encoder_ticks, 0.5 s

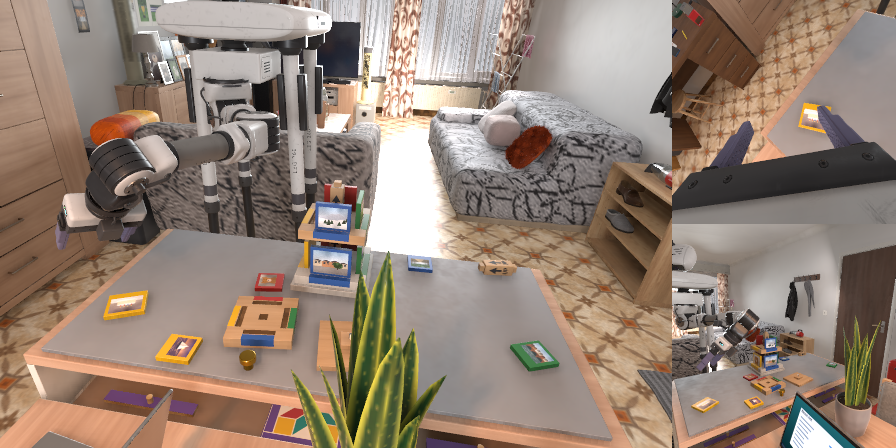R joints -39 96 88 56 44 98 109, 832 -11 201, -27 -61 -74, -78 59 -20, 90. Torso joints 675. Base. Camera 1380 516 568, -88 -14 -46, -18 98 3
1603,3137,3046,2686,2553,3166,3288,90,675,0,0,2048

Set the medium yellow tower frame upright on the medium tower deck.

1660,3113,3100,2665,2626,3244,3405,90,675,0,0,2048
